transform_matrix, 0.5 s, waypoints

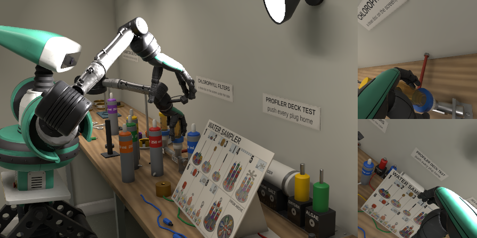R 354 -297 387, 0 0 -100, 100 0 0, 96, tips 15 -12 123, 21 106 124, 4 106 125, -13 107 122, -28 104 102. L 560 139 137, 0 0 -100, -80 -60 0, 59, tips 15 -10 124, 24 -83 125, 6 -84 125, -10 -40 65, -22 -39 59. Base. Camera -132 -1467 623, 39 89 -23, 91 -41 -4
right matrix: 0.000 1.000 0.000 0.354 1.000 0.000 -0.001 -0.297 -0.001 0.000 -1.000 0.387; gripper: 0.096; thumb: 0.015 -0.012 0.123; index: 0.021 0.106 0.124; middle: 0.004 0.106 0.125; ring: -0.013 0.107 0.122; little: -0.028 0.104 0.102
left matrix: 0.602 -0.799 0.003 0.560 -0.799 -0.602 -0.005 0.139 0.006 0.000 -1.000 0.137; gripper: 0.059; thumb: 0.015 -0.010 0.124; index: 0.024 -0.083 0.125; middle: 0.006 -0.084 0.125; ring: -0.010 -0.040 0.065; little: -0.022 -0.039 0.059
base: 0.000 0.000 0.000

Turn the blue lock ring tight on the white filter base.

right matrix: -0.001 1.000 -0.001 0.354 1.000 0.001 0.000 -0.297 0.000 -0.001 -1.000 0.387
left matrix: 0.986 0.169 -0.010 0.557 0.169 -0.986 -0.005 0.136 -0.010 0.004 -1.000 0.134; index: 0.024 -0.084 0.125; little: -0.021 -0.039 0.059
